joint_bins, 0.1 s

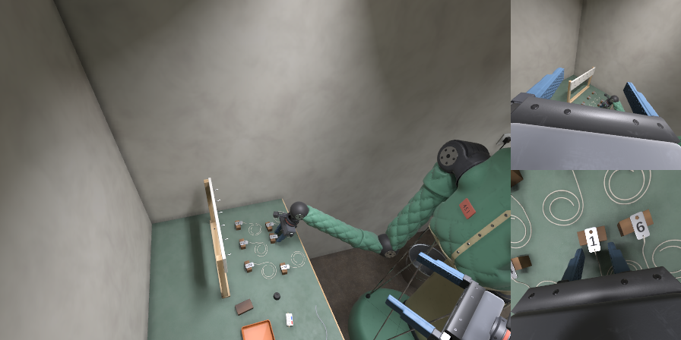R joints 13 -7 9 106 -3 -93 165, 772 -264 29, 43 3 -90, 8 -100 0, 44. L joints 46 39 8 128 -93 77 6, 638 300 721, 61 -78 -12, -78 -62 4, 110. Torso joints 849. Camera 939 505 1203, -5 -74 -68, -100 6 0

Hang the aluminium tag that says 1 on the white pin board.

128 128 128 128 128 128 128 8 128 128 128 128 128 128 128 255 128
